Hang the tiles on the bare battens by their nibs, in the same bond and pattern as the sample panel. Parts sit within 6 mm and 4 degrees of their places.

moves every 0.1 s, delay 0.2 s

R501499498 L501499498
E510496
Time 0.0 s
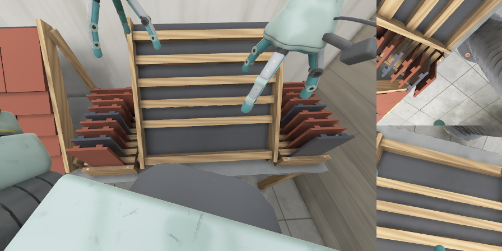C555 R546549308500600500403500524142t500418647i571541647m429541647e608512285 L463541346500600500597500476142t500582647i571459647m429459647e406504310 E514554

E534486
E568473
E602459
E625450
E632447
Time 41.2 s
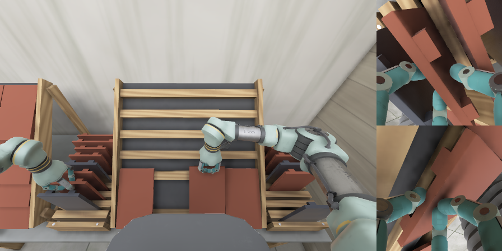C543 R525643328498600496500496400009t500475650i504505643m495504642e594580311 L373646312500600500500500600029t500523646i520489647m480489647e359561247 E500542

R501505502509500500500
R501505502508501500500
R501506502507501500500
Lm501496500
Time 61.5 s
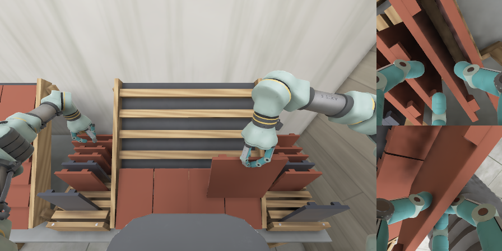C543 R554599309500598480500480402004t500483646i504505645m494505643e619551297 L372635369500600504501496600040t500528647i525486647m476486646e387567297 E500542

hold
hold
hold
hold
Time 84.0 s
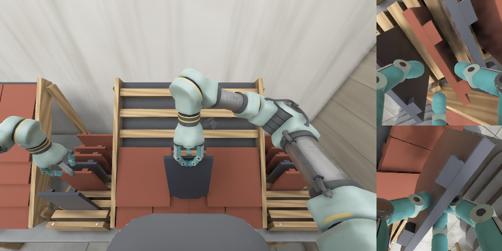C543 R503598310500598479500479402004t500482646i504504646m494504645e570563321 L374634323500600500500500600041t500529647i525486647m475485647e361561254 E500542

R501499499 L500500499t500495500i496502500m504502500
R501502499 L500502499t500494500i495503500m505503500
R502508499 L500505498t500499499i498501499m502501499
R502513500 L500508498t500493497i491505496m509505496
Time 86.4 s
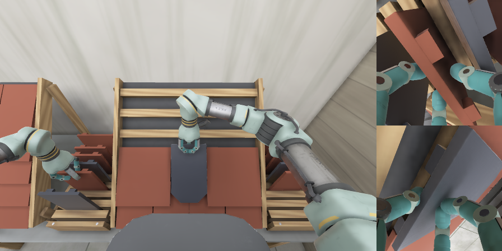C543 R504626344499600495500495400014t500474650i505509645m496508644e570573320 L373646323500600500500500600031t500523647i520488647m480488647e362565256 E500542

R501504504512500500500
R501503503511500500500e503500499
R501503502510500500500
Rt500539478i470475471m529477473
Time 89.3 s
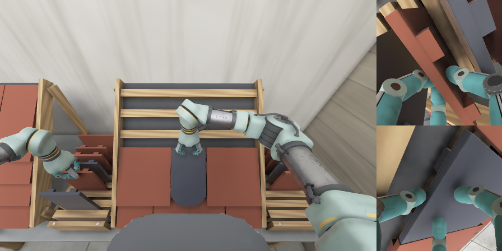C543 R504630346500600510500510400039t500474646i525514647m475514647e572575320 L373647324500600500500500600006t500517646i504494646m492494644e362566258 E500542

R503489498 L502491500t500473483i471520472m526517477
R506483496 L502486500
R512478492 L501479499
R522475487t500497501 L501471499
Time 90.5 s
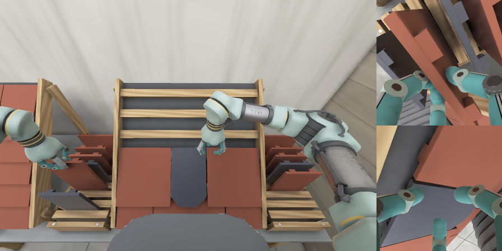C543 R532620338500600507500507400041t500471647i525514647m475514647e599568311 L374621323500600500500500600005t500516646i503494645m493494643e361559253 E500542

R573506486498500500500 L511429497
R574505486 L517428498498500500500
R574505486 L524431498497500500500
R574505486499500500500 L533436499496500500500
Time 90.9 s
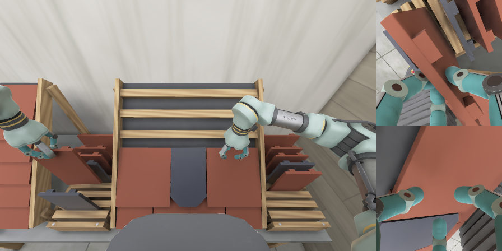C543 R554622334499600505500505400041t500471647i525514647m475514647e618567299 L375601323500600499500501600005t500516646i503494645m493494643e361554255 E500542

R574506486498500500500 L542445500496500500500e512475530
R574506486 L552454502495500500500e515472533
R574506487 L559463503495500500500e518472536
R574505486499500499500 L565473504494500500500e521473539
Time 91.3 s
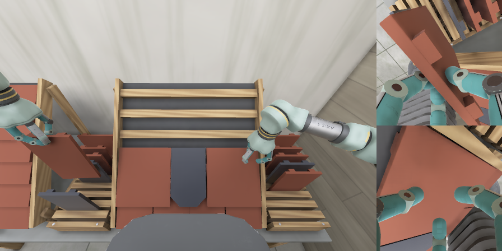C543 R576624330499600504500504400041t500471647i525514647m475514647e632566283 L386584323501600496501504600005t500516646i503494645m493494643e364547262 E500542

R574506487499500499500 L570482504494500501500e525479544
R574505486 L574490505494500500500e528486547
R573507487498500500500 L575496505494500500500e531494550
R573507488 L574500506494500500500e535499552
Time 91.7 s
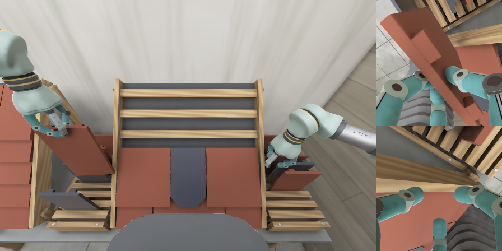C543 R599627327500600502500502400041t500471647i525514647m475514647e641564268 L406578325500599489501511599005t500516646i503494645m493494643e370541274 E500542

R569509490 L568501505494500500500e535502548
R563511491 L561501504495500500500e534504543
R554513493499500499500 L551501502496500499500e530504535
R543513494 L541500501497500499500e526505529
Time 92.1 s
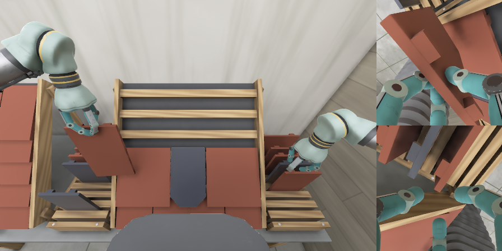C543 R620629324499600501500501400041t500471647i525514647m475514647e644562257 L428579327499599483501517599005t500516646i503494645m493494643e380541289 E500542

R531512496 L531499501497500499500e521503522
R519510498 L521498500e516501516
R509507498 L512497500e511499510
R504503499 L506497499e506498505
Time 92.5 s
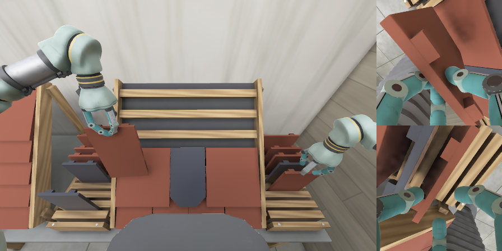C543 R632634322500600500500500400041t500471647i525514647m475514647e645562254 L439581328500598480501520598005t500516646i503494645m493494644e386543297 E500542

Le504498503
L500496498
hold
hold
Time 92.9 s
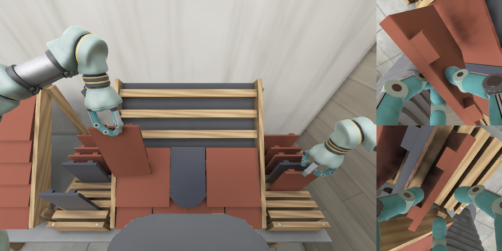C543 R633635322500600500500500400041t500471647i525514647m475514647e645562254 L441581328500598480501520598005t500516646i503494646m493494644e387542298 E500542

hold
hold
R497498499 L498496497
hold
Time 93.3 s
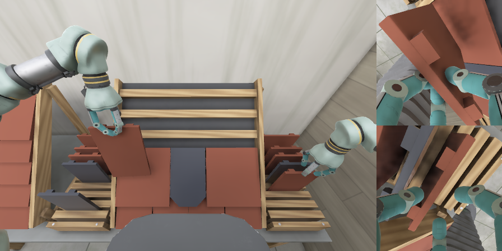C543 R633635323500600500500500400041t500471647i525514647m475514647e645562254 L441581328500598480501520598005t500516646i503494646m493494644e387542298 E500542

hold
hold
hold
R500500499t500503500i497499500m502498500 L500499499
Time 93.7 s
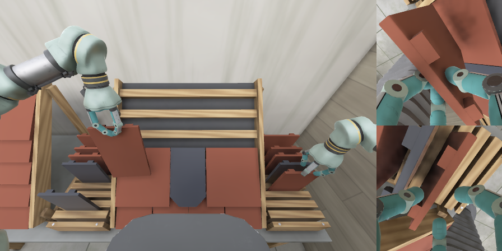C543 R632635323500600500500500400041t500471647i525514647m475514647e645562254 L440581327500598480501520598005t500516646i503494646m493494644e387542297 E500542

R501502499t500505500i495498500m504497500 L500502499
R501505498t500505500m504497500 L500508499
R500509498t500507498i491495497m509495497 L499513500
R499512498t500501500i499499500m502499500 L499517504
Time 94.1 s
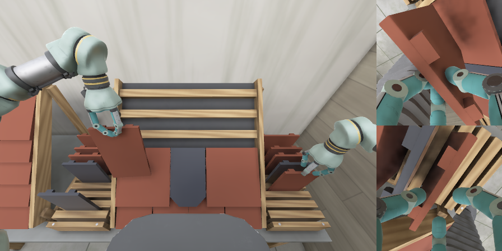C543 R633635323500600500500500400034t500475647i522513647m478512647e645562254 L441582327500598480501520598005t500516646i503494646m493494644e387543297 E500542

R499515498 L499518510
R499516499 L499516519502500499500i472521470
R500517499 L500514526503500499500
R500516499 L500512532505500500500
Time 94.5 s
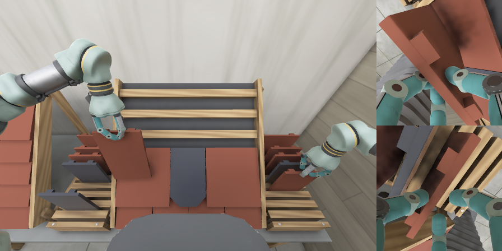C543 R633640323500600500500500400028t500477646i519511647m481511646e645564255 L440588330500598480501520598005t500516646i503494645m493494644e387547298 E500542

R500514498 L499512535506499500500
R500510498 L498513536507500500500i472520471
R499506498 L498516537508500500500
R499502499 L497518535507500500500t500471482i472520472m525516478
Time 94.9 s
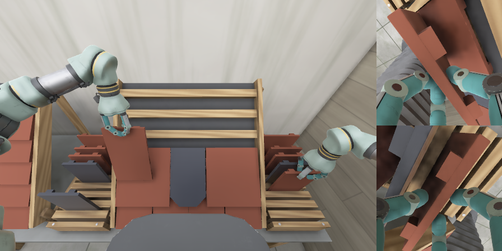C543 R633645323500600500500500400029t500477647i520511647m481511647e644566256 L440593341501599484501516599005t500518647i503495645m494495643e390549301 E500542

L498520533507500500500t500469481
L497520531507499500500
R499499499 L498519529508500500500
L498519525509500500500t500467479
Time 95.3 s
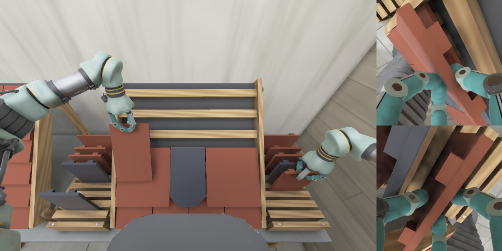C543 R633646323500600500500500400029t500477647i520511647m481511647e644566256 L440600352501599489501511599007t500521649i503495644m493496642e394552305 E500542

L498518522510500500500
L498516518511500500500
L498513515512500500500
L498510512513500501500
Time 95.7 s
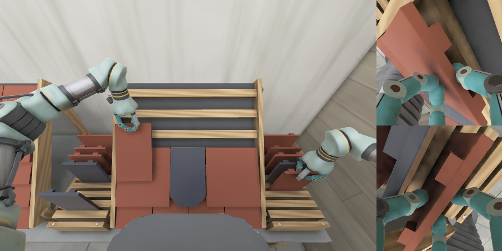C543 R633646323500600500500500400029t500477647i520511647m481511647e644566256 L440606359501600493501507600012t500523649i502491644m493492642e397556307 E500542

L498508509513499501500
L498507506513499501500
L498505504512499500500
L498505502511500500500
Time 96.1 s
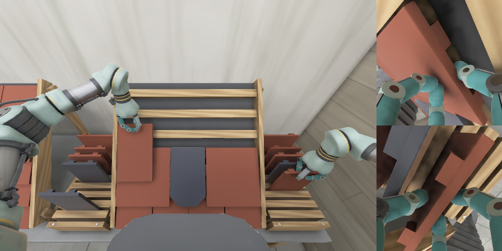C543 R633646323500600500500500400029t500477647i520511647m481511647e644566256 L440609362501600498501502600015t500526650i501490644m493492643e397558307 E500542

L499504502510500500500
hold
L499502502508500500500
hold
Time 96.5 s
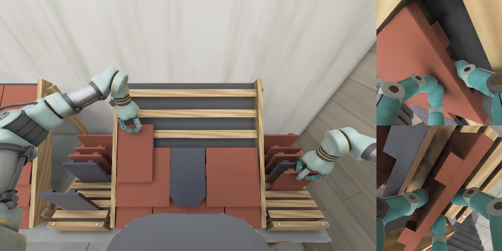C543 R633646323500600500500500400029t500477647i520511647m481511647e644566256 L440611363501600504501496600017t500527650i501489644m492491643e395561306 E500542

hold
hold
hold
hold
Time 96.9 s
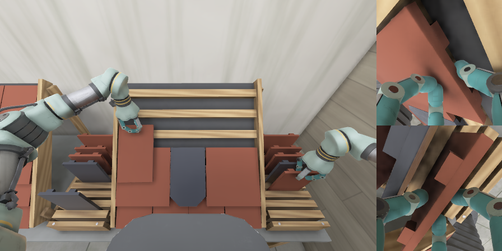C543 R633646323500600500500500400029t500477647i520511647m481511647e644566257 L440611363501600505501495600018t500527650i501489644m492490643e395561306 E500542

hold
R499499500
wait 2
Rt500505500i496497500m504498500 L498501502504500501500t500463479i475520477m524518482
Lt500477489i491511491m509509494
Rt500505500i495497500m505498500 Lt500495495i512498500m491498502
Rt500505500i495498500m505497500 Lt500502497i520494503m484495504
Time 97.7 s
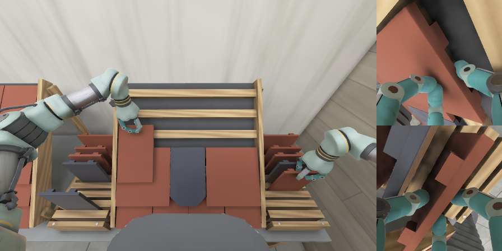C543 R633646323500600500500500400025t500480647i518510647m482510647e644566257 L440611363501600506501494600018t500527650i501488644m492490643e395562306 E500542

Rt500499500i495498500m505497500 Lt500503497i520495503m481497505
Ri495497500m501499500 Lt500505498i517496503m484496504
Ri495496499 Lt500506499i510502501m488499502
Ri495496499 Lt500507500i503503500m497501500
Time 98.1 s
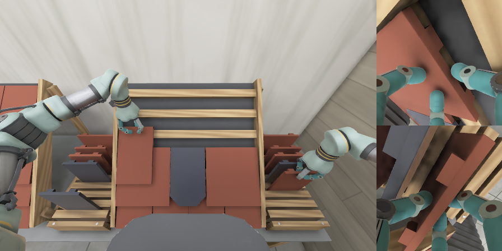C543 R633646324500600500500500400016t500481647i512508647m487508647e644566257 L439612364500600509501491600038t500524645i522482647m475484647e394562305 E500542

Ri495496500 Lt500509501m502502499
Ri495497500 Lt500509502m504501499
Ri494496499 Lt500510502i499501500
Rt500511495i486492490m514492492 Lt500510503
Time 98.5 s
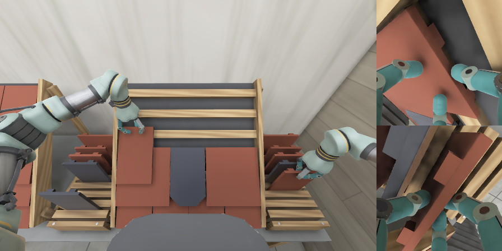C543 R633646324500600500500500400014t500480647i508505648m487508647e644566257 L439612364500599510501490599040t500525644i525485647m473485647e393562305 E500542

Rt500522489i476485479m526485482 Lt500511503m501501500
Rt500529483i470481469m531482473 Lt500511503
R499497501i472481472m528484476 L499499501
R498495501i472481472 L499496500t500510502
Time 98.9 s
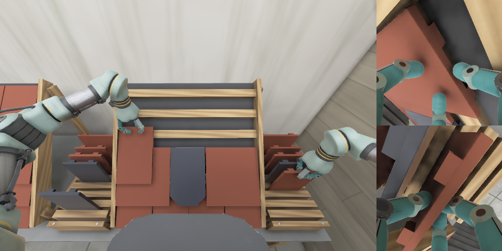C543 R633647324500600500500500400004t500483646i503504645m493505644e644566258 L439612364500599510501490599040t500527646i525486647m475486647e393562305 E500542

R498491501 L498491498
R498486500 L497485495
R499479499 L493480489
R499471498 L488479481t500505501
R499464498 L480482473498500499500t500499500
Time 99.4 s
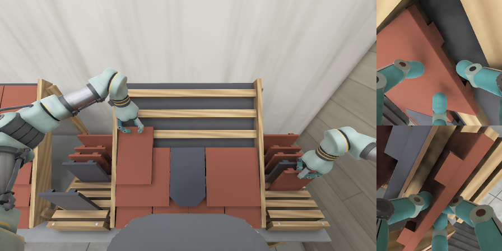C543 R632646323500600499500499400004t500483646i503504645m493505644e644566256 L439609363500599510501490599044t500533647i525486647m475486647e392560303 E500542

R498457497i471481471 L473488467t500493499
R498447498 L465497463498500499500t500493499
R498442498m527483476 L460507460498500500500t500495499
R498437499 L456515459
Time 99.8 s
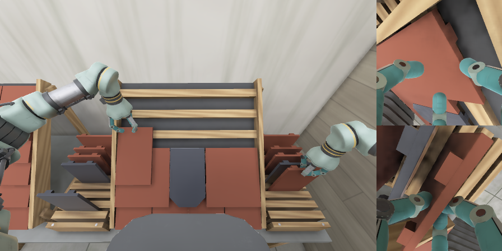C543 R632638322500600500500500400004t500483646i503505645m493505644e644563254 L435604356501600509501491600044t500534648i525486647m475486647e387558299 E500542

R498435499 L454519458498500500500
R497432499 L453520458498500500500
R494431498499500500500 L453521457
R489429498 L453521457498500500500
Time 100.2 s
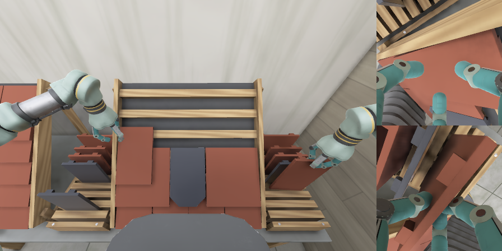C543 R632621323500600500500500400004t500483646i503505645m493505644e645559253 L422607345501600507501493600041t500529647i525486647m475486647e376559287 E500542

R483429498498500500500 L453521457498500500500
R475431499497501500500 L452521457
R467436500496500500500 L452521457498500500500
R458444501496500500500e488473529 L452521457498500500500
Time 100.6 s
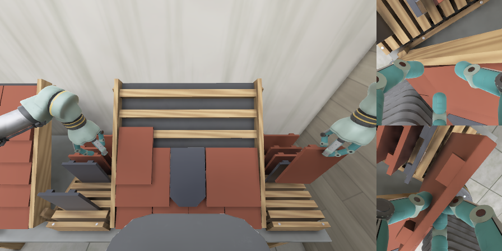C543 R630601323500600499500499400004t500483646i503505645m493505644e645555255 L408614332501600505501495600041t500529647i525486647m475486647e366561272 E500542

R449454501495500500500e485469532 L453521457
R441463502495500500500e483470533 L453521457498500500500
R434473503494500500500e479472538 L453521458
R429482504494500500500e476477541 L456522460498500500500
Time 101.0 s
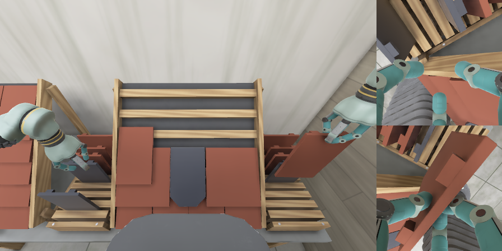C543 R620584323500600495500495400004t500483646i503505645m493505644e642547263 L394621319501600503501497600041t500529647i525486647m475486647e360561255 E500542

R426490506493500500500 L460522463
R425496506494500500500 L466522468
R427500506494500500500 L473519474499499500500
R433501505495500500500 L480516482
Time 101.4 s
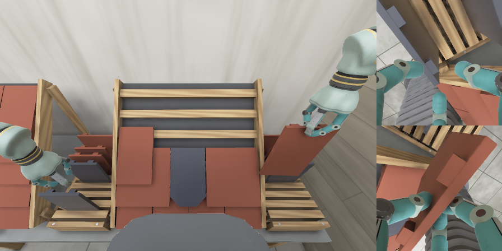C543 R599578325500599489500489401004t500483646i503505645m493505644e636540275 L381628307501600502501498600041t500529647i525486647m475486647e357558240 E500542

R440501504495500501500 L488512488
R450501503496501501500 L493507493499500501500
R459500501496501501500
R469499500
